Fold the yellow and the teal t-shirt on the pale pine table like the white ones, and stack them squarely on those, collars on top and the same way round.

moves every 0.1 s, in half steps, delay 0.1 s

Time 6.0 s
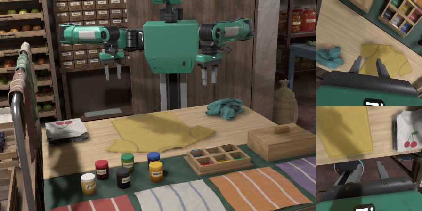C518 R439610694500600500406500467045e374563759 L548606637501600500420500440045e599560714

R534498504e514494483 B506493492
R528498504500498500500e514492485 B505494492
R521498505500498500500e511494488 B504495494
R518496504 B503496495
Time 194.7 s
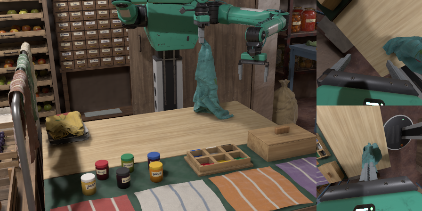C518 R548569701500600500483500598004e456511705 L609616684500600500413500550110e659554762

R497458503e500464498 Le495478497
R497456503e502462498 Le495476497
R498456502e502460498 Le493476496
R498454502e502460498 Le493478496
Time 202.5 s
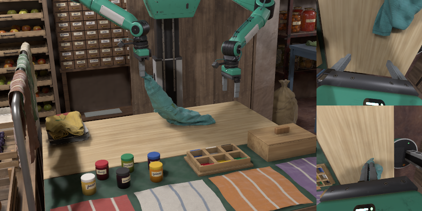C518 R476603673500600501471499596004e404506714 L582631679500600500471500596110e634538747

R503496503 L503498503
R505496503
hold
hold
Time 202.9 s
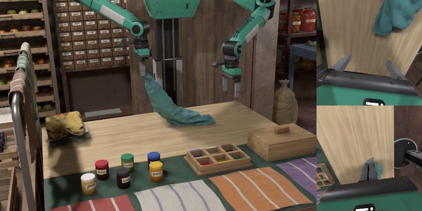C518 R477603674500600501471499596004e405506714 L582631679500600500471500596110e635538747

hold
L487504503500500500460
L472510504500500500460
L460516503500500500460
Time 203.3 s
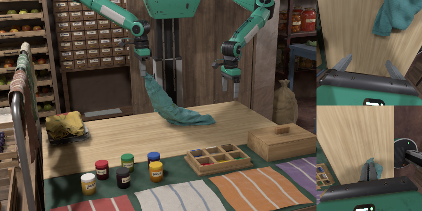C518 R477603674500600501471500596004e405506714 L581631680500600500471500596094e634538747

L452522501500502500460
L449530501500502500477e451520481
L444538502e446524484
L446544502498502500500e443530487
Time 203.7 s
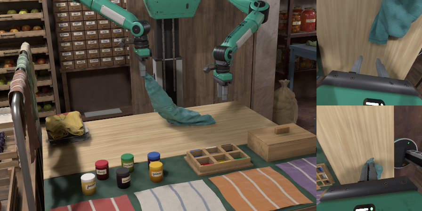C518 R477603674500600501471499596004e405506714 L569638679500600501472499596042e624543743

L450548503e441534491
L459552501e442534493
L469554501500502500500e445534498
L479554501500504502500e449534499
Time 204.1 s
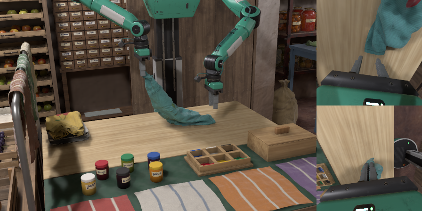C518 R477603674500600501471499596004e405506714 L560650679500600500473500596042e613550741

L487554501498506502500
L494552501498506500500
L495546503500506500500
L498536502500506500500
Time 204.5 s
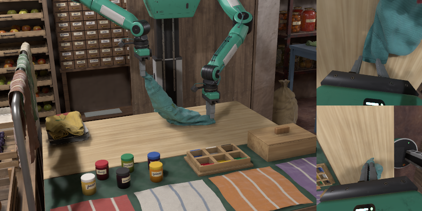C518 R477603674500600501471500596004e405506714 L558660679500600500477500597042e606555742

L500528502
L502514502
L501504504
hold
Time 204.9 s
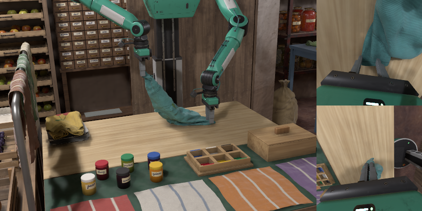C518 R477603674500600501471500596004e405506714 L557665679500600500479500598042e601559743

L502498502
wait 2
L502500502
L502502502
L502502502
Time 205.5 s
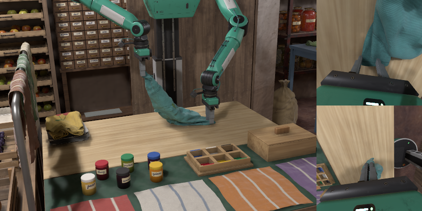C518 R477603674500600501471499596004e405506714 L557666679500600500479500598042e601559743

hold
L502500502
L501502504
L501502504
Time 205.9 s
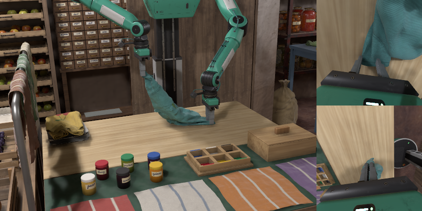C518 R477603674500600501471499596004e405506714 L557666679500600500479500598042e600559743

L502502502
L502502502
hold
hold
hold
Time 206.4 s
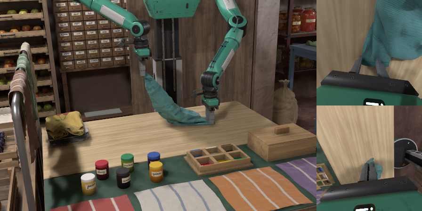C518 R477603674500600501471500596004e405506714 L557667679500600500479499598042e600560743

L501502504498500500490
L501502504498500500490
L502502502500500500490
L502504500500500500490
L502502502498500500490
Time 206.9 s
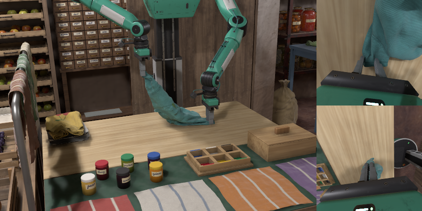C518 R477603674500600501471500596004e405506714 L557667679500600500479500598028e600560743

L502502502498500500490
L503504503500500500491
L503502503500500500494
hold
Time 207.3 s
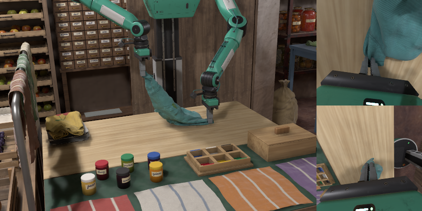C518 R477603674500600501471500596004e405506714 L557667679500600500479500598009e600560743

L502504502
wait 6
L503502503
hold
hold
hold
hold
hold
L501504504
hold
hold
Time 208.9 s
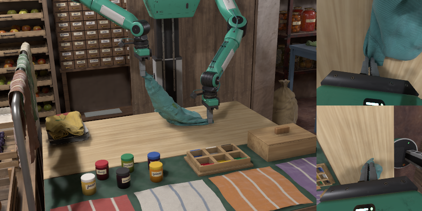C518 R477603674500600501471500596004e405506714 L557667679500600500479500598005e600560743

L502502502
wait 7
L501504504
hold
hold
L502502502
hold
hold
hold
hold
hold
hold
L501504504
hold
hold
L502502502
hold
hold
hold
hold
L501504504
hold
hold
hold
L502502502
hold
hold
hold
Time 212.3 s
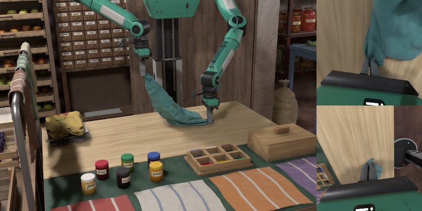C518 R477603674500600501471500596004e405506714 L557667679500600500479500598005e600560743

hold
L501504504
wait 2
R502496502 L502492502
R502492502 L503480505
R502488502 L502468502
R502488502498498500500 L502460502
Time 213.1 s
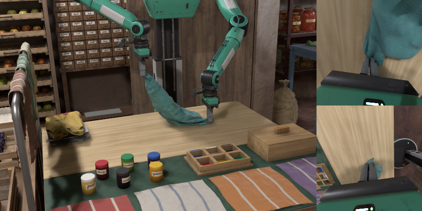C518 R477602673500600501471499596004e404506714 L557664679500600500479500598005e603558743

R501486504 L502456502
R501484504 L503454505
R502482502 L502448502500498502500
R502482500 L502444502
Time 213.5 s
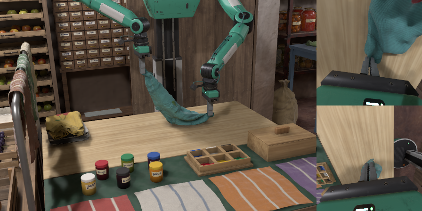C518 R477600674501600500470500595004e404505715 L557655679500600500479500598005e607555742

R502480502 L502442500e523468489
R502476502 L502438502
R502474500 L503434503500498500500
R502472498 L507432504
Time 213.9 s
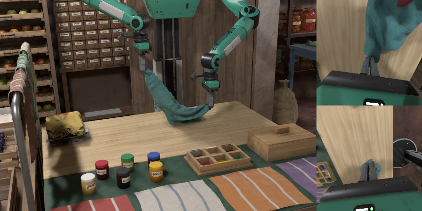C518 R477595673501600500470500595004e403502715 L558641679499600500477500597005e616547740

R505468495 L516428504
R507466489 L523426507
R507464485500500502500e514480491 L531424509500498500500e541456499
R506462481 L537424508
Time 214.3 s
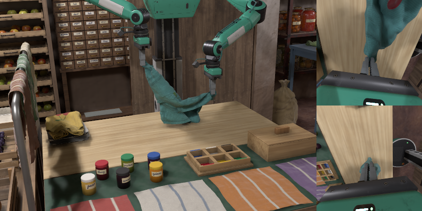C518 R477589671501600500470500595004e403501715 L561628679499600499477501597005e622541741

R507458479 L543420510
R507458477 L545420510502498500500
R507456477 L545418510
R507456477 L542420512500498500500
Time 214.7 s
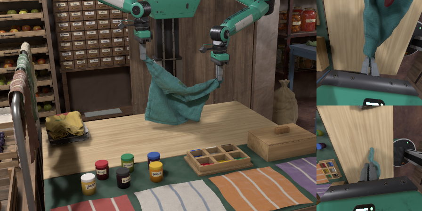C518 R479580666500600500470500595004e405496714 L571609681499600500475500597005e636529744

R507456479 L541420509500498500500
R504458482 L537420510e532456511
R503458486 L531420509500498500500
R503460488 L527422508
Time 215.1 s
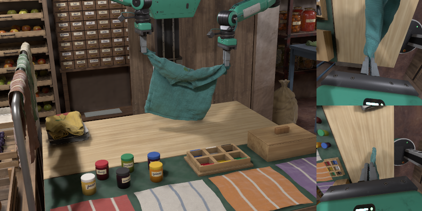C518 R480572662500600500470500595004e406493713 L577594683499600499475501597005e642523747

R503460488 L527426508502498498500
R500462490 L526428510502498498500
R500462490 L524430510
R500462490e511482496 L522430511500498500500e516462510
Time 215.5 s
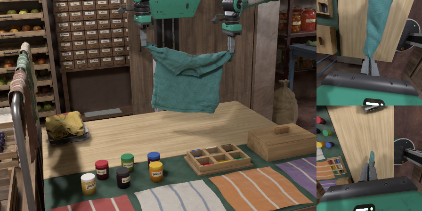C518 R480564659500600500470500595004e407490713 L584577685500600500473500596005e649514751

R502464492 L520434511
R499466494 L520438511
R497468493 L518442510
R499468494 L517446508500498500500
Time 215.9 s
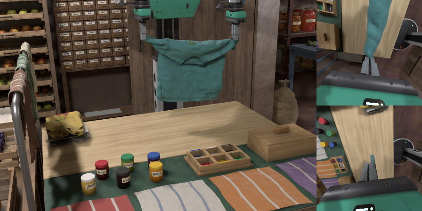C518 R480557656500600500470500595004e408486713 L588564687500600500473500596005e652507753

R499472496 L515448507
R499474496 L512452509
R497476497 L510458509
R498478498 L511462507
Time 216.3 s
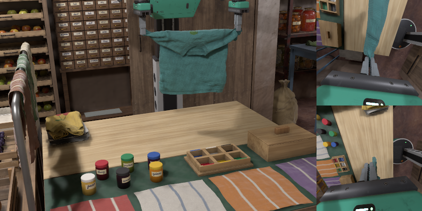C518 R480552655500600500470500595004e408485713 L590555688500600499472501596005e654504755

R498480498 L511466507
R498482500 L509470506
L505482505
R500496502
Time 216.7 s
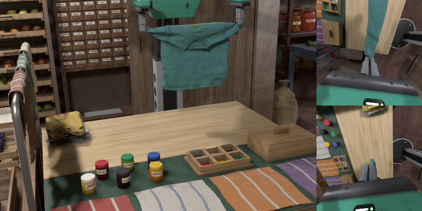C518 R480548654500600500470500595004e409483714 L592549688500600499472500596005e655501757

hold
hold
hold
L499498504500498500500
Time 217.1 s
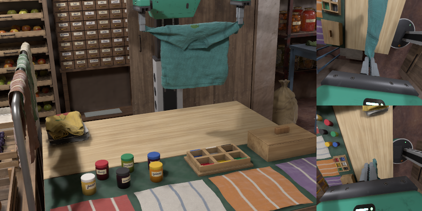C518 R480548654500600500470500595004e409483713 L592549688500600500472500596005e655501757

hold
R497498503
hold
hold
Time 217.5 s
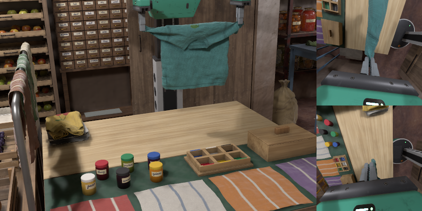C518 R479548654500600500470500595004e409483714 L592549689500600500471500596005e655501757

hold
hold
hold
hold
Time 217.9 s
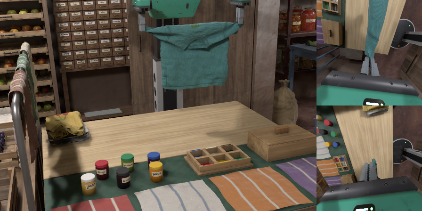C518 R479548654500600500470500595004e408483714 L592549689500600500471500596005e655501757

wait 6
R500498500 L502498500
R501498496498500500500 L503500497
R502500490496500499500 L504500491498500500500
R504500484 L506500483497500497500
R507500479496500499500 L507500477495500497500e490492490
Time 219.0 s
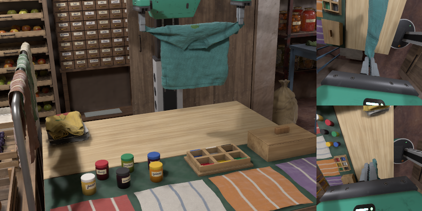C518 R480549652501600498470502595004e410484713 L593549687500600499471501596005e655501756

R508502473494502499500 L510502474494500499500
R508504465492502498500 L513504468494500499500
R509506461492500498500 L513506462492500498500
R512508458490500498500e530504484 L514506456491500496500
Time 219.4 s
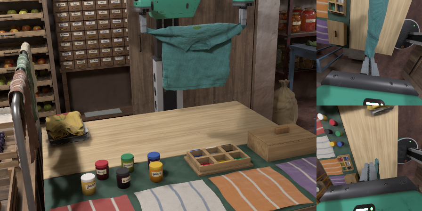C518 R481550647501600495471505596004e412485711 L594550681501600496471504596005e654500755

R513510454490500498500 L517508455491500496500
R513510452490500498500 L517510453491500496500
R513512450490500498500 L515514450488500497500
R514514448488500497500 L515514450488500497500
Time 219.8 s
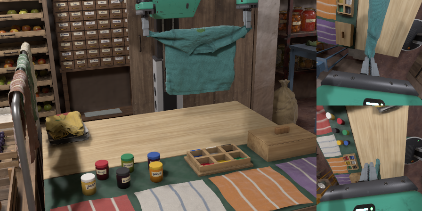C518 R484552635503599489471512595004e419487708 L598553669504599489471512595005e650502751

R514516448488500497500 L518514449489500495500
R515518450488500497500 L518516449489500495500
R513518452488500497500 L515520450488500497500e476506478
R513522452488500497500 L515522452488500497500
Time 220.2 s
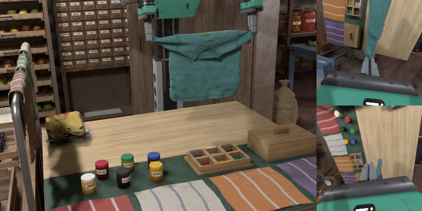C518 R487556625505598482472519594004e425490705 L601556659506598482472519594005e648503748

R513522454489500495500 L515522454491500496500
R514526458490500498500 L514524458491500496500
R511522459490500498500 L513524460490500498500
R512522464490500498500 L510524463490500498500
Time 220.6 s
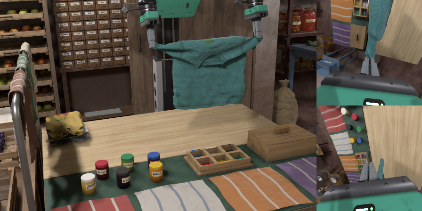C518 R490561615507597475472526593003e431494703 L605561649508597476472525593005e644505745

R511520468492500498500 L511524468492500498500
R510520474492500498500 L509520471493500496500
R507518477 L508518475492500498500
R504514482494500499500 L506514483
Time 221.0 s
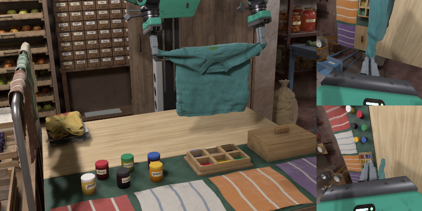C518 R493566607509595470472531591003e438499701 L607566641509595471472531591005e640508743

R505510487 L505510487496500499500
R502506492496500499500 L502506492
R501504496 L501502496
L500500500498500500500
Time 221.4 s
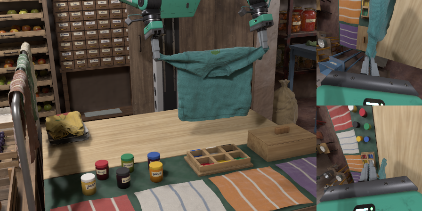C518 R494570603510594468473534590003e442502700 L608570637510594468473533590005e638510741

hold
hold
hold
hold
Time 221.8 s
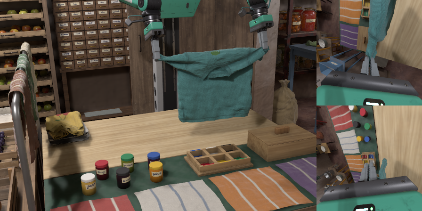C518 R494570603510594467473534590003e442502700 L608570637510594467473534590005e638511741

hold
L499496504
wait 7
R496508507 L498510508
R495520511 L498522510
R494530515 L497530514
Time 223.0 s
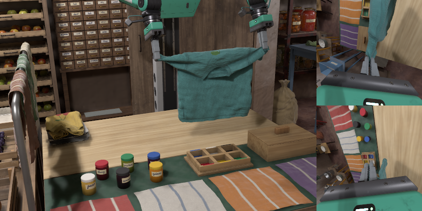C518 R494571603510594467473534590003e441503700 L608571638510594467473534590005e639512742

R494532515 L494532515e496514499
R494536519 L494536519e498514500
R492536525 L495536523
R491536531 L491536531
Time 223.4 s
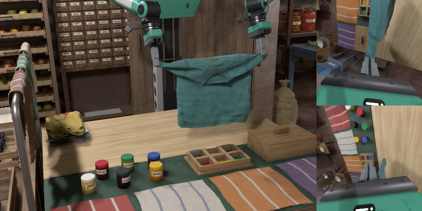C518 R493578605510594467473534590003e439505701 L607578640510594467473534590005e639514743

R490536537 L490536537
R488540544e476510507 L490540545
R485540548e471506510 L487540548
R485540550 L487542550
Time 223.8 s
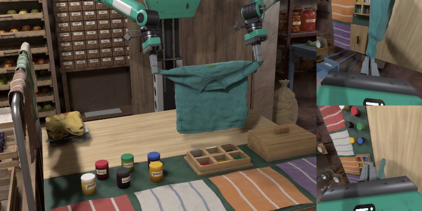C518 R491587613510594467473534590003e431507703 L605587648510594467473534590005e644518747

R484544552 L487544550502500500500
R484548554502500500500 L486548552
R484548554 L485550556502500498500
R483550558504500501500 L483550558504500501500
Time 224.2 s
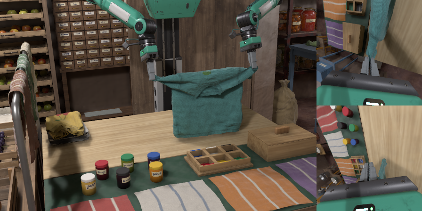C518 R488596622510594467473534590003e425509705 L602596657510594468473534590005e646522750

R483550558 L485550558e506522512
R482552560504500501500 L485552558502500500500e507520514
R482556562504500501500 L484554562504500501500e505524513
R482556560504500501500 L484556560e503530515
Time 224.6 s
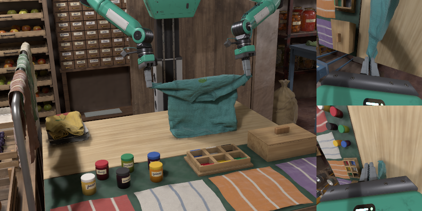C518 R485607634509595469473532591003e419512707 L598607668510595469472532591005e649526754

R483556558504500501500 L484558560504500501500e501532515
R484556560504500501500 L483556558504500501500e499528512
R482556560504500501500 L483556558504500501500
R482556560504500501500 L484556560504500501500
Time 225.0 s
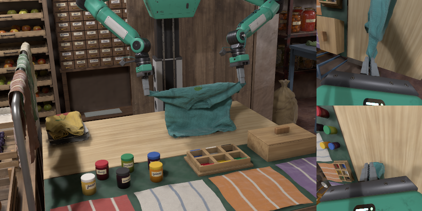C518 R481621647508596472472529592003e414518710 L594621682509596472472529592005e650534758

R483556558504500501500 L484556560504500501500
R483554558504500501500 L485554558504500501500
R483552558504500501500e496524507 L485554558506502501500
R485552558504500501500 L483550558
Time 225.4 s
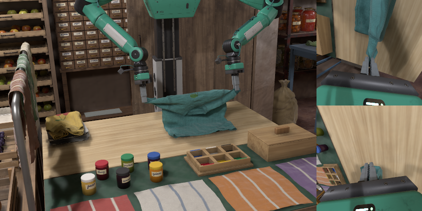C518 R477633659508596475472526592003e411523713 L591633693508597475472526592005e650540762

R485548556503500503500 L483548556504500501500
R483546556505500503500 L485548556504498501500
R484544554 L486544552504500501500e494522509
R486542552504500501500 L487542550504500501500e492520506
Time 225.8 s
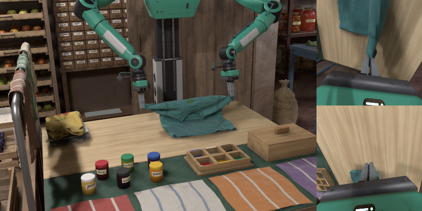C518 R474643670506597478472523593003e410528715 L587644705507597478472523593005e649546765

R487540548504500501500 L487540548504500501500
R488538544504500501500 L487538546504500501500
R488536542 L488536542
R489532539502500500500 L491534539502500500500
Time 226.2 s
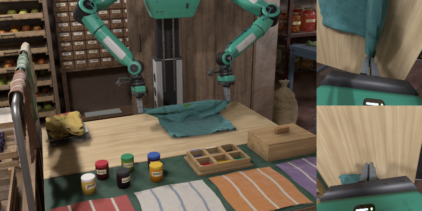C518 R471651678506598480472521594003e409532717 L585651713507598481472520594005e648549766

R490530537502500500500 L492532537502500500500
R491528533502500500500 L492526533502500500500
R491526531502500500500e506512501 L493524531502500500500
R492520527502500500500e506510501 L494522527502500500500
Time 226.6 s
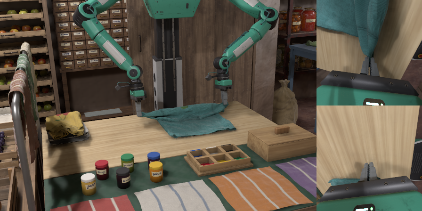C518 R469658686506598482472519594003e408536719 L583658720506598482472519594005e646554769

R495516523 L495518523502500500500
R496510516 L497510514
L499502506
hold
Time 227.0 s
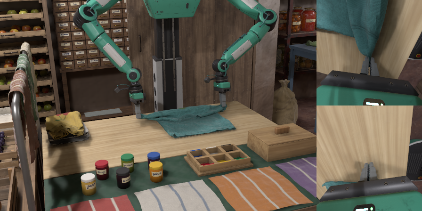C518 R468662690505598482472518594003e408538720 L581662725506598483471518594005e645556770

R500498502
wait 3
L502500500
hold
hold
L500498502
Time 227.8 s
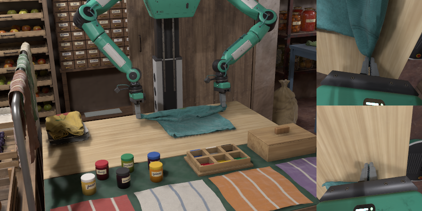C518 R468662690505598483472518594003e408538720 L581663724506598483472518594005e645556770

hold
R500498502500500500531 L500498502500500500529
hold
hold
hold
